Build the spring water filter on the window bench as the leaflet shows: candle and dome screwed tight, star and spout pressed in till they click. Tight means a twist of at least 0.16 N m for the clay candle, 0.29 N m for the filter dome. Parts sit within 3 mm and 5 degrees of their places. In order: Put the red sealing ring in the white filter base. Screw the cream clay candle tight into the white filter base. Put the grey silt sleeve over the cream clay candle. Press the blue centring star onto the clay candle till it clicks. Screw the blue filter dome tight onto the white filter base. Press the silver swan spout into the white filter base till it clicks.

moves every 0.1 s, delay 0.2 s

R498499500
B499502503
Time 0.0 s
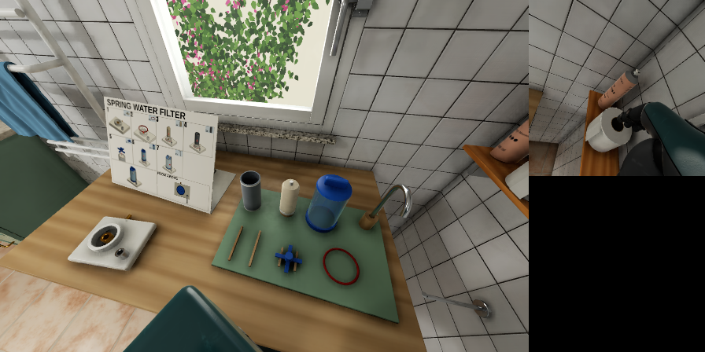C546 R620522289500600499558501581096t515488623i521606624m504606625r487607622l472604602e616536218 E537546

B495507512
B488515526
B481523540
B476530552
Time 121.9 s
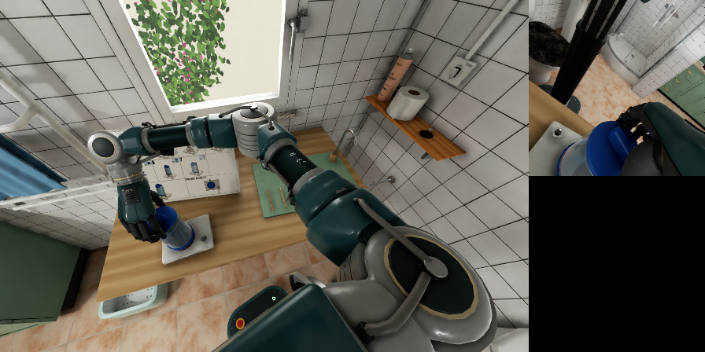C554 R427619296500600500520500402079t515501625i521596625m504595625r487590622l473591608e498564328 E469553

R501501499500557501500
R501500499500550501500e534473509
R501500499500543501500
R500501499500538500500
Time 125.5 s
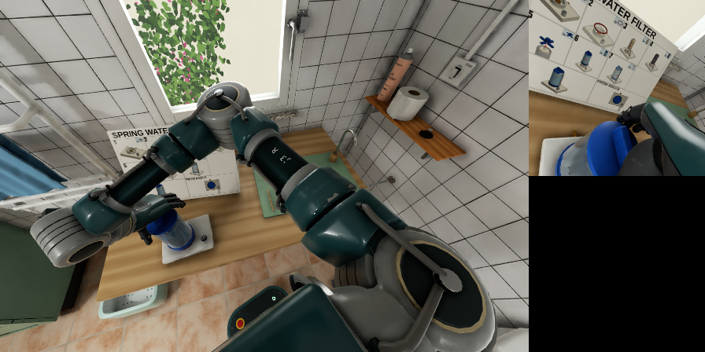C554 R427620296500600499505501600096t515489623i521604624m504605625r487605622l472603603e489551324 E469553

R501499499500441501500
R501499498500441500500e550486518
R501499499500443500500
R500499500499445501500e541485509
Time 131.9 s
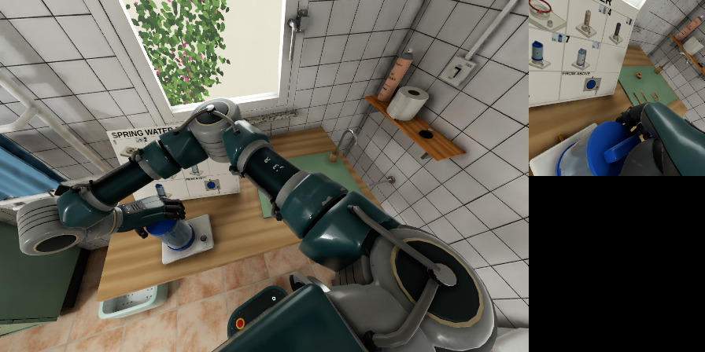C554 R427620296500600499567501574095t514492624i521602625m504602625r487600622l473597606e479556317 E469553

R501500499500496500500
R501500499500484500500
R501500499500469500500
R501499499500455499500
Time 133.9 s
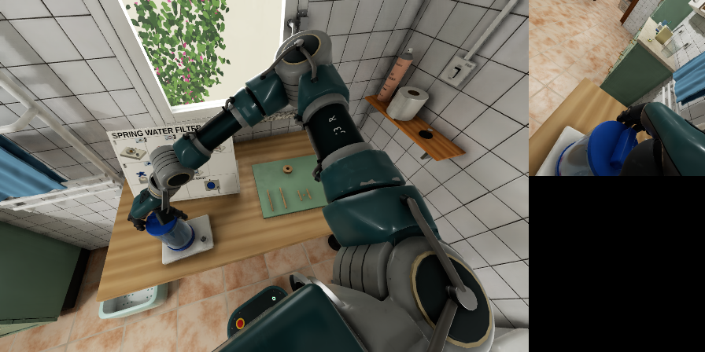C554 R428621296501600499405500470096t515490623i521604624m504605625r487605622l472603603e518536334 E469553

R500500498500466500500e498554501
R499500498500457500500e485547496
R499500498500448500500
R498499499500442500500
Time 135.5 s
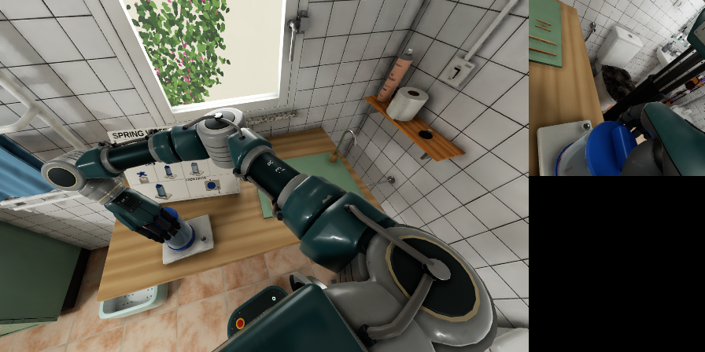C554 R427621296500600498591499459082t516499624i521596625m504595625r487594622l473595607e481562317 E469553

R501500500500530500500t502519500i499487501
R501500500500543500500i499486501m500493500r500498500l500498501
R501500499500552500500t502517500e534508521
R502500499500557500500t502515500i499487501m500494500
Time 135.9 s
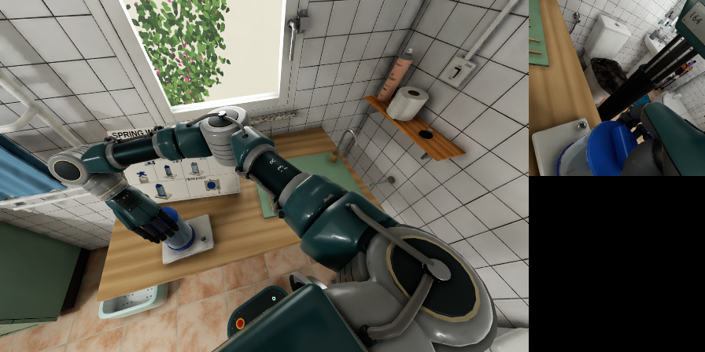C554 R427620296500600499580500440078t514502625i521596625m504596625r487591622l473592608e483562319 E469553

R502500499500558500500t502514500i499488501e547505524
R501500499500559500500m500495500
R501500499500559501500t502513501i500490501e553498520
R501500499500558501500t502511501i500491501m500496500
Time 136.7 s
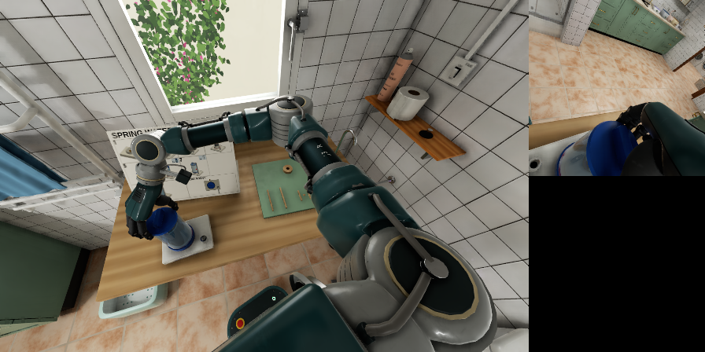C554 R427621296501600499443500418079t515501625i522596625m504595625r487589622l473590609e517562335 E469553

R500500499500532500500t501514500e493441495
R501500498500530500500t501515500i499488501e484432490
R501500498501528500500
R501500497500527500500t499513500i499489501
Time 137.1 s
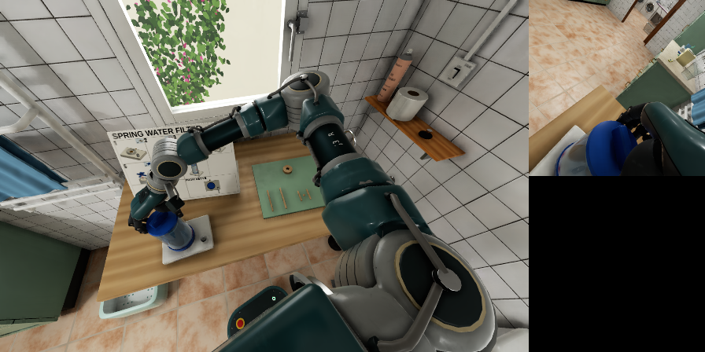C554 R427621296501600499410500457079t516501625i521595625m503595625r487589622l473590609e520547335 E469553

R501500498500529500500t501512501i500491501m501496500
R500501498500536500500t501510501
R500500498500544500500t501508501i500492501m500497500e487522501
R499500498500551500500i499491501
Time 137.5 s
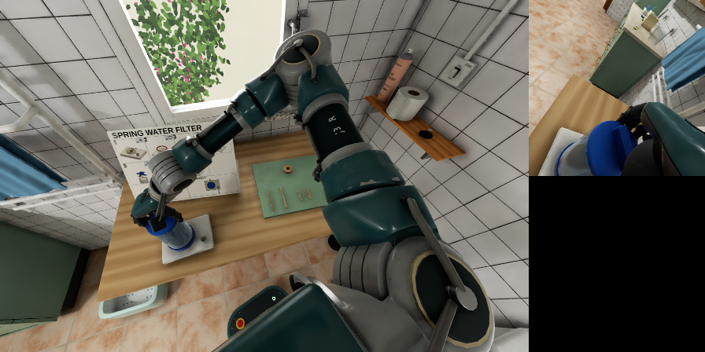C554 R428621296501600499400501494079t515501624i521596625m503595625r487589622l473590609e518537334 E469553

R499500498500555500500t501511500i499490501m500496500e460515490
R499500497500558500500t500515500i499489501m500495500
R499500498501558499500t501516500i499489501e449514481
R499500498501552499500t501515501i499490501m500497500
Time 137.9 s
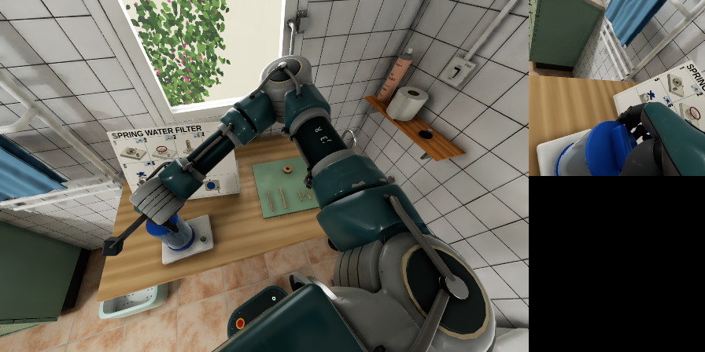C554 R427621296500600498418501557079t516500625i522595625m504595625r487589622l473590609e509546333 E469553

R499500498501543499500t502512501i499492501
R500500498500528499500t502511501i499493501m500498500
R500500498500513499500
hold
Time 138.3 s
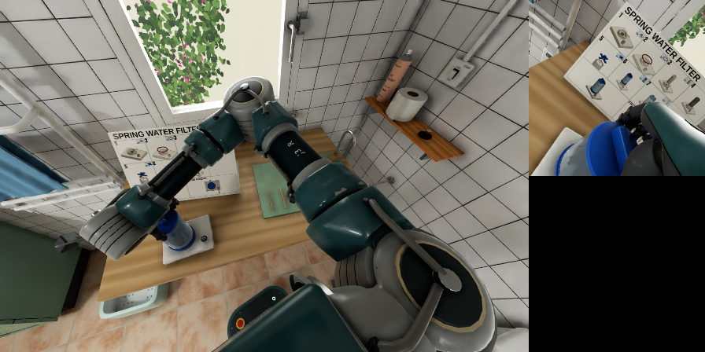C554 R427622296500600499475501597079t514500624i521594625m503594625r487589622l473590609e493553327 E469553

Rt503513501i500491501
Rt503514501
Rm501497501
hold
R499500498t502515501i499490501m500496500
R498500498t502516501i499489501
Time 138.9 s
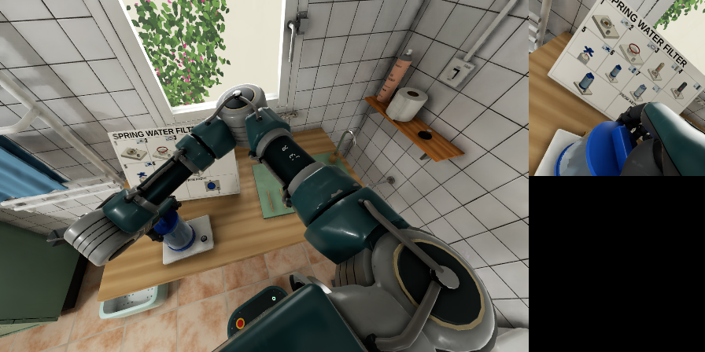C554 R427622296500600499486501599079t515501625i522595625m504595626r487589622l473590609e490554325 E469553

Rt502517501m500495500
Rt503518501i499488501
Rt503519500
Rt503521500i500486501m501494500
R499500498500501500500t503522500
R499500498500505500500e496499498
R499500498500509500500e494500497
R499500499500511500500t504521500
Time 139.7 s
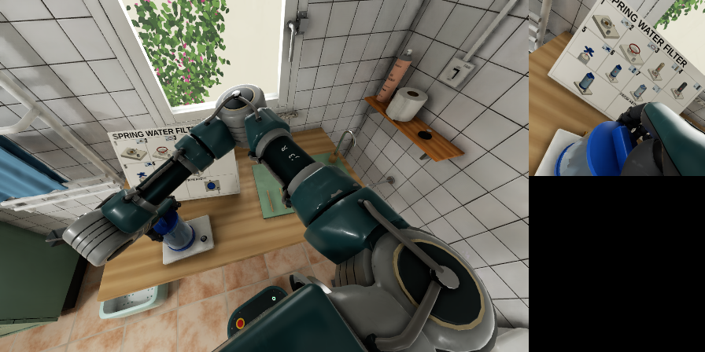C554 R427622296500600499486501599078t515501625i521595625m503595626r487589622l473590609e490554325 E469553

R499500499500512500500
R499500498500512500500e492502495
R499500498500512500500
R499500499500512500500t506520500i498486501
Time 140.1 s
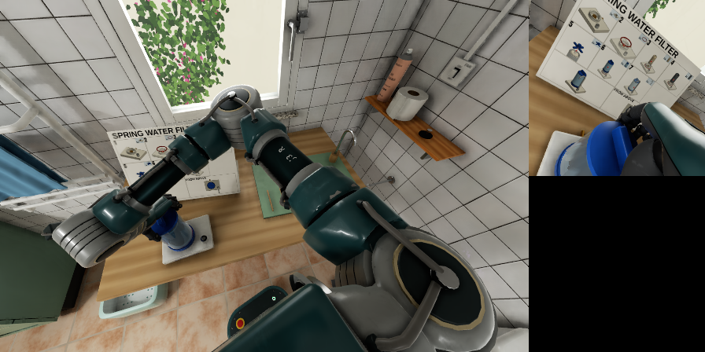C554 R427621296500600499500501600078t514501625i522595625m504595626r487589622l473590609e488554323 E469553

R499500499500512500500
R499500499500512500500e492498496
R499500498500511500500t509520500
R500500498500509500500
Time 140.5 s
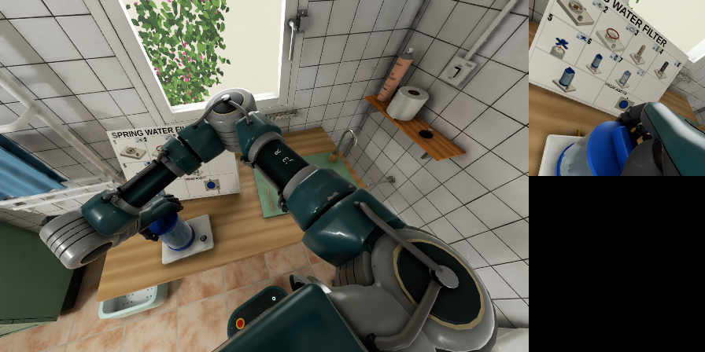C554 R427621296500600499515501599078t512501625i522595625m504595626r487589622l473590609e485555322 E469553

R500500499500498500500t512520500
hold
hold
hold
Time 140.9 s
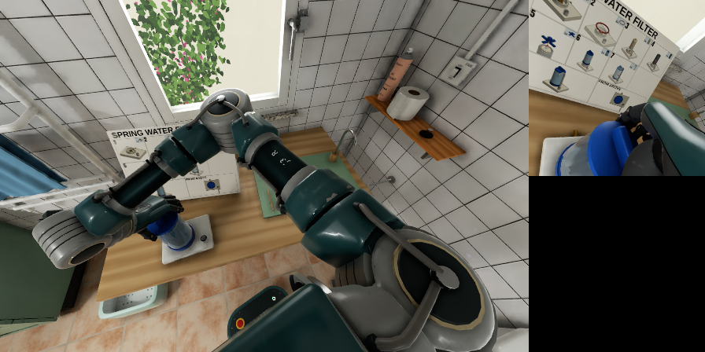C554 R427621296500600499522501598078t512502625i522595625m504595626r487589622l473590609e484554321 E469553

hold
R499500499500500500500t506513501i498491501m499496500
R499500499500499500500t502503500i500498500m500499500e499493499
R499500499500499500500t500499500i500501500m500501500r500501500l500501500
Rt500499500i500501500m501502500r500502500l500502499
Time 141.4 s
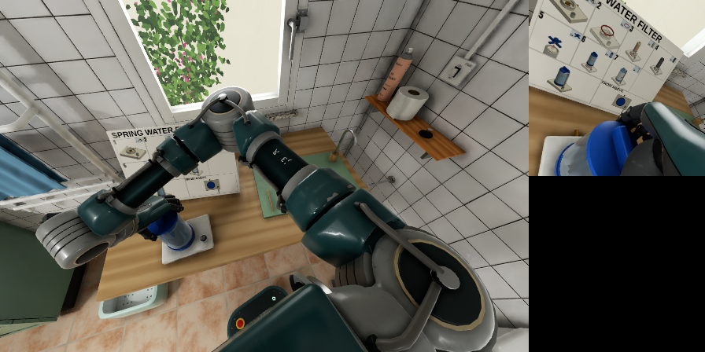C554 R427621296500600499518501598079t514501625i521595625m503595626r487589622l473590609e484553321 E469553

Rt500499500i500502500m501502500r500503500
R500497499t501498500i500502500m500503500r500503500l500504499
R500486498t501493500i500505500m500506500r500510500l500507497e500484499
R500473498t501491499m500507500r500512500l499511495e500468497
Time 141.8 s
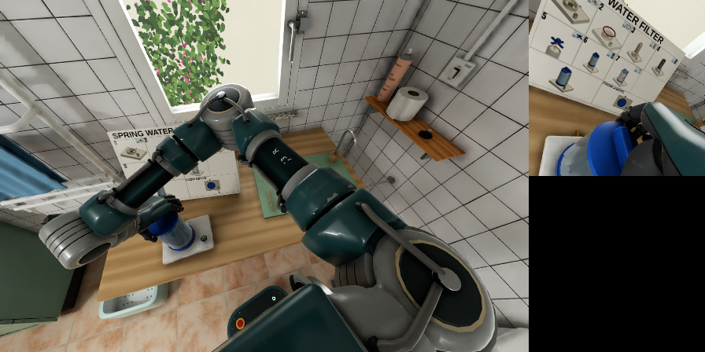C554 R427622296500600499517501598083t514499624i522598625m504597626r487591622l473589609e484552321 E469553

R500466498i500503500r500511500l499510495e501462496
R500467498i499502499e503464496
R500479499e503476497
hold
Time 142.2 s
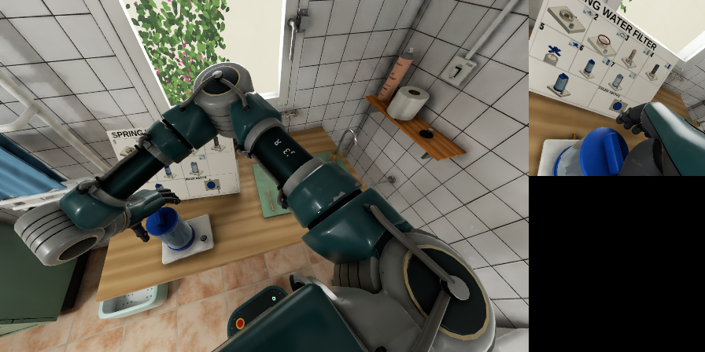C554 R427612296500600499518501598096t515491624i522603625m504604626r487603622l472600604e485542320 E469553

hold
R500500499i500501500
Rl500499501
Rt500499500
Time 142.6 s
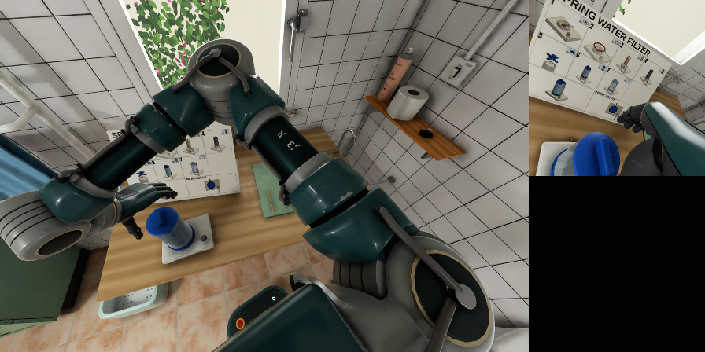C554 R427607296500600499517501598096t515490623i521604624m504604626r487605622l472603603e485535319 E469553

Rl500500501
Ri501500500
Rm501501500r500485501l500496502
Ri502501500r501452489l503470505
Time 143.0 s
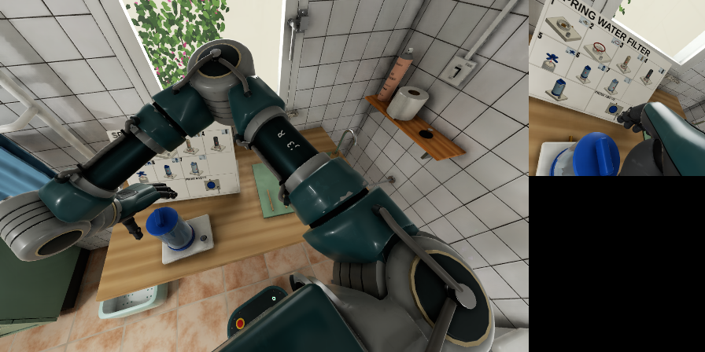C554 R427607296500600499518501598096t515489623i521605624m504604626r487605622l472602603e485535319 E469553

Rt500499500i502501500m502502500r502439464l506444489
Rr503454447l506443461
Rr502481459l504470454
Rr501497482l500494467
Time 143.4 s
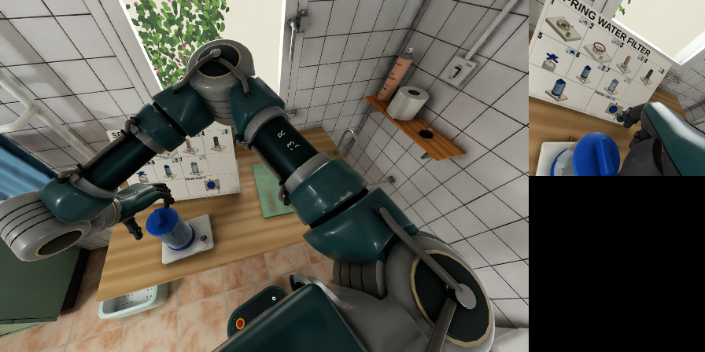C554 R427607296500600499518501598096t515488623i523606624m505605626r488558611l475569609e485535319 E469553

Rl500501490
R501499499r500501495l501500496
R504493501l501500498
R509485504500501500500t500506502i500498501m500498500e510486503
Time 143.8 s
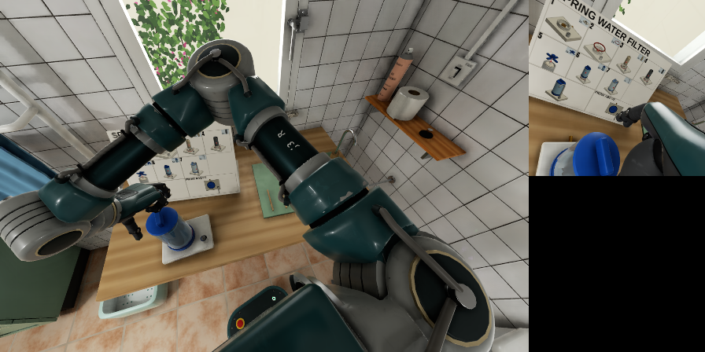C554 R427607296500600499518501598096t515488623i523606624m506606626r490539571l478539562e485535319 E469553

R524480513500502499500t500512501i500493501m500493499r500500499e523480509
R542480523501504498500t500515501i500489501m500488500e539477516
R554484531501506497500t500511500i500488500m500488500e548473516
R558489533501508496500t500510500i500489500m500488500e550469511
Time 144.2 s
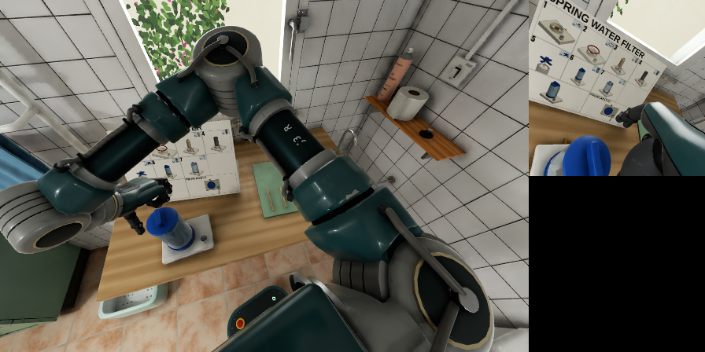C554 R431603298501600499519501598095t515493625i523603625m506604625r490540566l479539560e490531321 E469553

R558492533500511494500t500512500i500489500m500488500e548470506
R557494532500513493500t500513500i500488500m500488500e545475503
R555495532500514492500t500511500i500489500m500488500e542478500
R555497532500514492500t500509500i500488500m500488500e542487501
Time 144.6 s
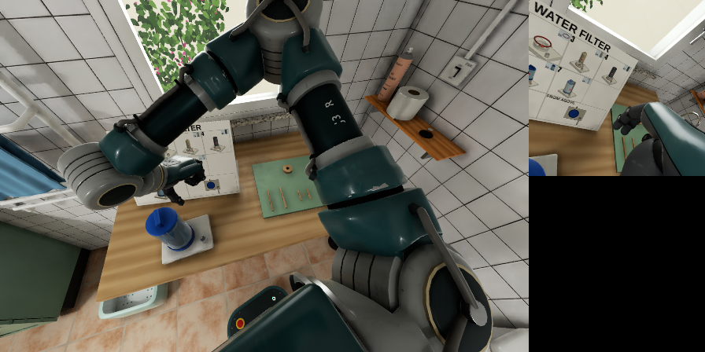C554 R453598312506600500529499596064t515508625i523587626m506588625r490540566l479539560e509519326 E469553

R556497532500514492500t500509500i500488500m500488500e545496504
R557498533500514492500t501503499i500498499m500498499e546503505
R556498533499514492500t500499500i500499500m500499500e546505503
R555499533499514492500t500502500i500498500m500497500e545507501
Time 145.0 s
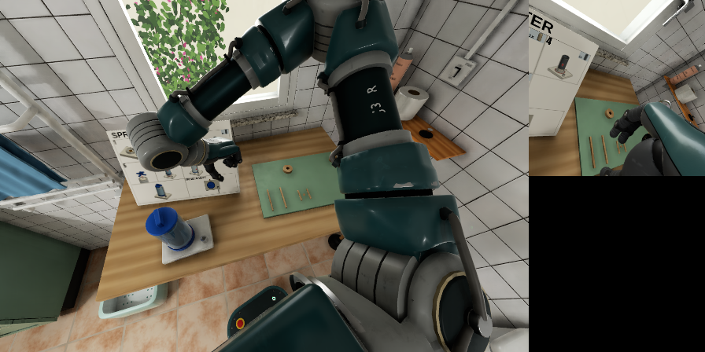C554 R476596325515599497546495588036t515521625i523572626m506573625r490540566l479539560e527513327 E469553

R556499532499514492500t500508499i500495500m500495500r500500499l500500499e543508499
R556500532498514492500t500501500i500499500m500499500r500500501l500500499e542509497
R556499533498514492500t500503500i500498500m500498500r500500501e541513497
R556500534498514492500t500498500i501500500m501500500r500500501l500500501e539517497
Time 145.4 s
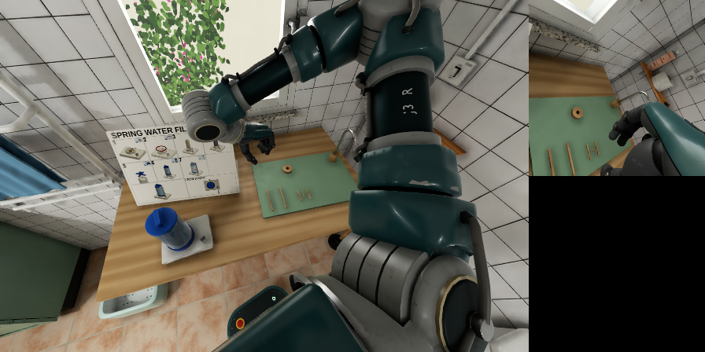C554 R499596339525597491562491578029t515525624i523569625m506569625r490540566l479539560e546516327 E469553

R556500533498514493500i500499500m500499500e535517496
R556501533497513493500t500499500e530513494
R557500533497513493500e524511494
R557500534497514493500r500500499e519511496
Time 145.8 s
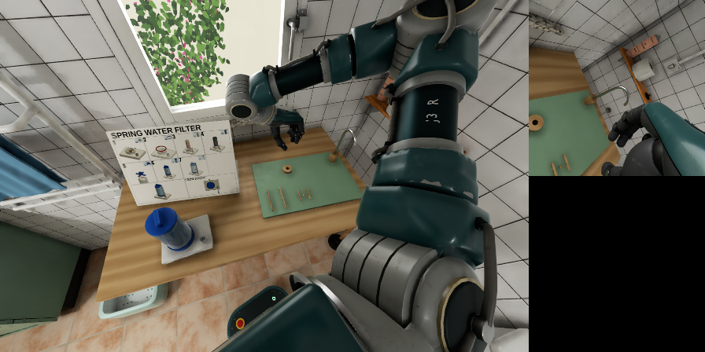C554 R522596353531593482575487565027t515526624i524568625m506568625r490540567l479539560e561521326 E469553

R557500534497514493500e514511498
R556501535496513494500e512517500
R557501535496512494500e510520501
R558501534497511495500e508524503
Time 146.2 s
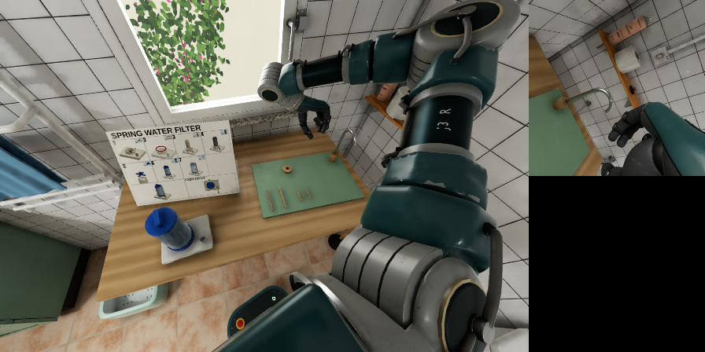C554 R544596366535589471585484550028t515525624i523568625m506568625r490540566l479539560e570526324 E469553

R558500533498508496500e506523504
R556500532499506497500e504524504
R546500526500503498500e500518505
R533500518e499515505
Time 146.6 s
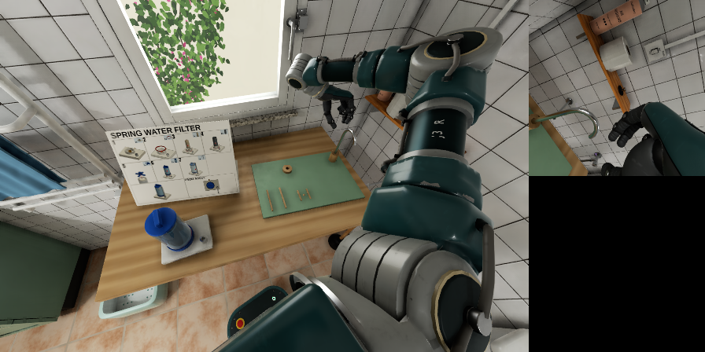C554 R570597382534585459591481537028t515525624i523568625m506568625r490540566l479539560e574536324 E469553

R516499510501500499500e498510503
hold
hold
hold
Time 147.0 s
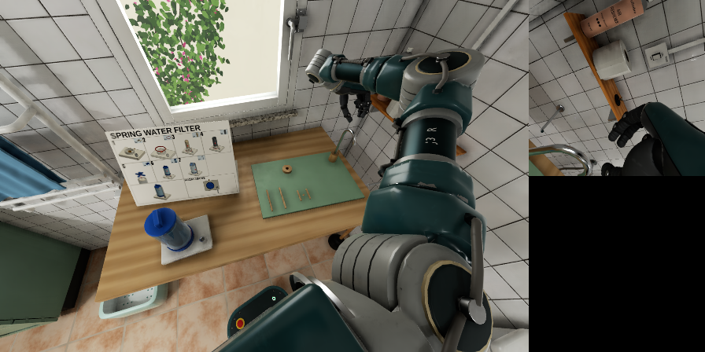C554 R582597389534584458592480534028t515525624i523568625m506568625r490540566l479539560e574540325 E469553

hold
R500499498
hold
R500498498
hold
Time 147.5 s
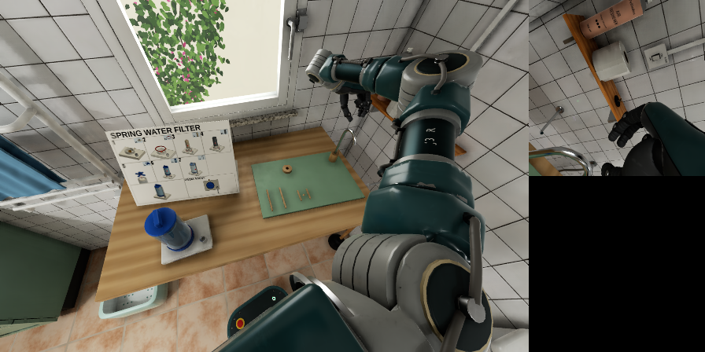C554 R582597389535584458592479534028t515525624i523568625m506568625r490540566l479539560e574540325 E469553

hold
hold
R499508499
R499518500500501500500
R499528500
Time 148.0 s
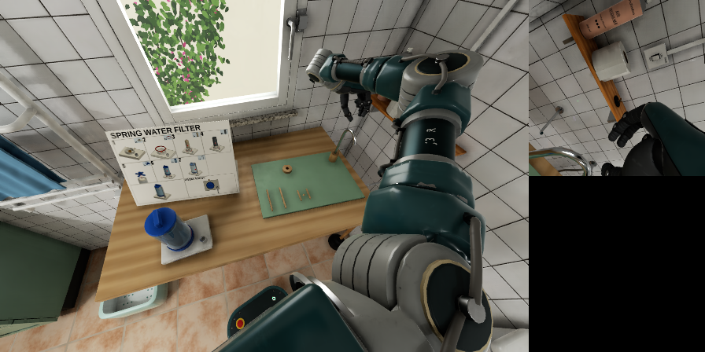C554 R582598389535584459592479534028t515525624i523568625m506568625r490540566l479539560e574540325 E469553

R499531500t500502500i500497500m500498500
R500527499t500505500i500495500m500495500
R500518498
R499508498t500504500i500495500m500495500
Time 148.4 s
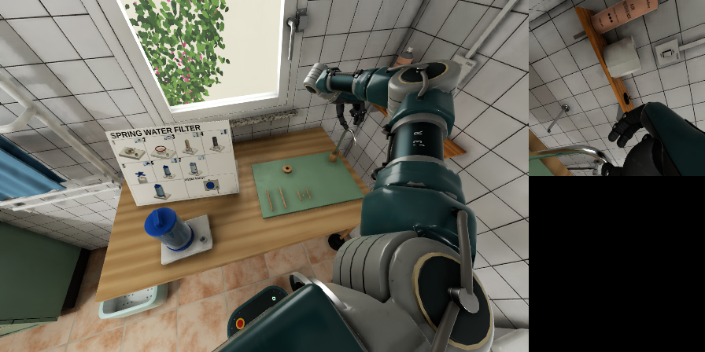C554 R582608390534584458592479534026t515526624i523567625m506567625r490540566l479539560e572544327 E469553

R499502498t500504500i500495500m500495500
Ri500495500m500495500
Rt500504500i500495500m500495500
Rt500504500i500495500m500495500
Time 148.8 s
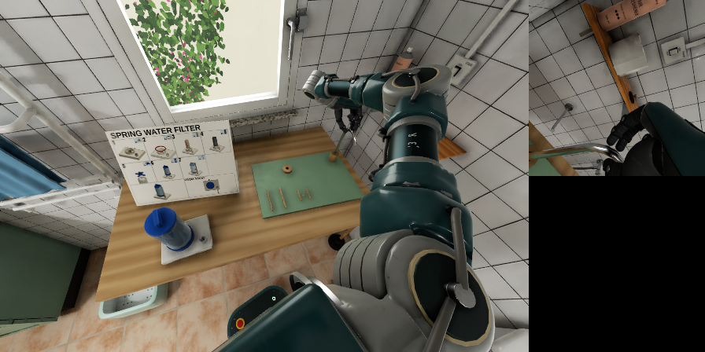C554 R582612390534584458592479534014t515531624i523560625m506561625r490540566l479539560e571546328 E469553

Rt500504500i500494500m500495500
Rt500502499i500498499m500499499l500500499
Rt501507498i499497498m500498498r500500499l500500498
Rt501511496i499496497m500496497r500500497l501500497
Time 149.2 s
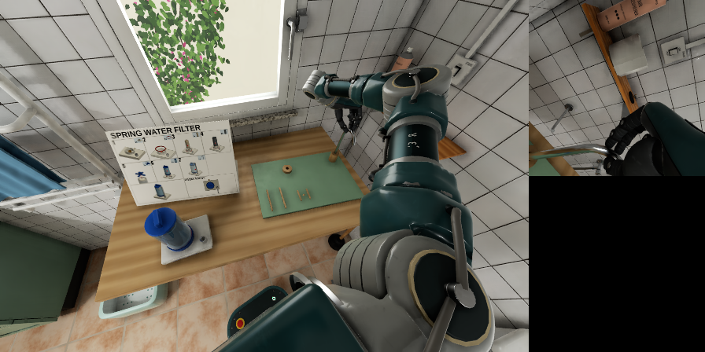C554 R582612390534584458592479534008t515533625i524556626m506557626r490540566l479539560e571546328 E469553

Rt501512496i499495498
Ri499494498m500495498r500500497l501501497
R500495498r500500497
R500487498l501500498
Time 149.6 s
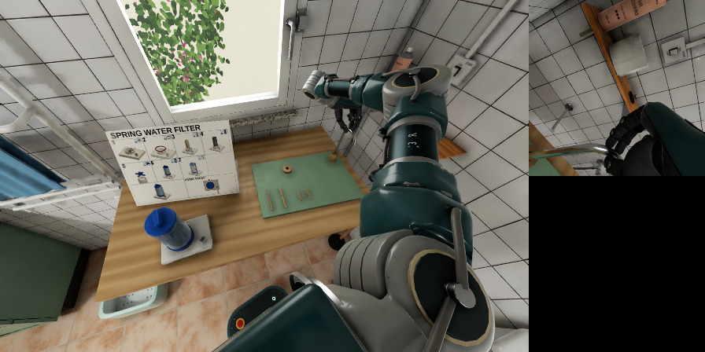C554 R582612390534584458592479534007t515535624i524557625m506557625r490540563l479539557e571546328 E469553

R500479498r500500497l500500498e501491498
R499472498e501489498
R498469497r500501497l500500498e501488498
R496467495
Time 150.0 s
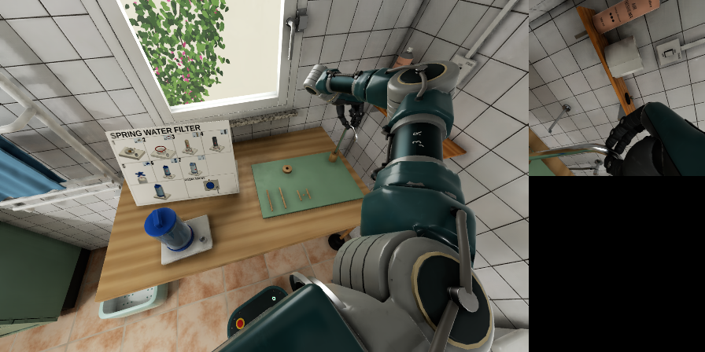C554 R582607390534584458592479534007t515535624i524557625m506557625r490540560l479540554e572545327 E469553

R488470489500500501500r500501498l500501498
R473475478499501502500e504487495
R461481469498501504500e499476495
R455487465498501506500t501510497r499501499l500501499e495470495
